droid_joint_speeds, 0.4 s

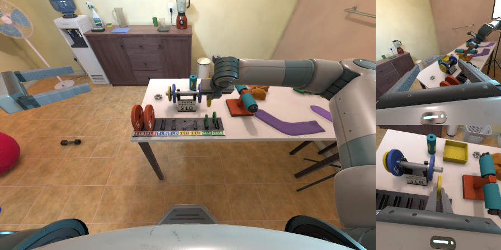R joints 92 35 -90 120 -124 87 87, 652 -120 162, 58 0 -81, 0 -100 -1, 10. L joints 0 59 36 131 -78 56 -16, 510 357 349, 72 -67 -16, -69 -72 -6, 128. Torso joints 650. Base. Camera 131 1 565, 64 -1 -77, -1 -100 0

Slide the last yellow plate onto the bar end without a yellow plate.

[-0.11, -0.02, -0.06, -0.53, -0.10, -0.35, -0.37, 1.00, -0.01, -0.01, 0.00, 0.00, 0.00, 0.00, -0.01, 0.00, 0.005, 0.000, 0.000, 0.000]
